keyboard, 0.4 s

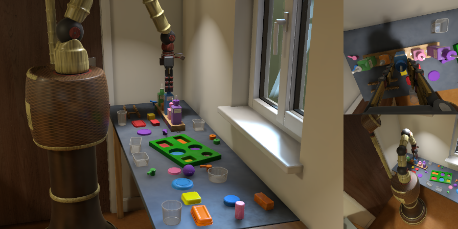R -21 665 2478, 1 100 0, 11 0 -99, 40. Camera 1633, 0 32 95, 100 0 0

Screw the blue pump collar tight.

> q3 x14
